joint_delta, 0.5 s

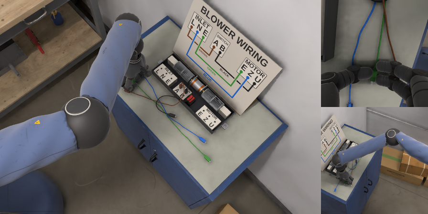R joints 84 28 -112 63 -70 9 -52, 903 -290 8, -10 -1 -100, -100 2 10, 5, tips 0 -15 158, 15 12 160, -15 13 160. Torso joints 902. Base. Camera 536 -736 1184, 28 23 -93, 64 -77 0

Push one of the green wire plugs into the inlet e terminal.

R537551507610525428504495t500504498i500497498m500496498 B500500500
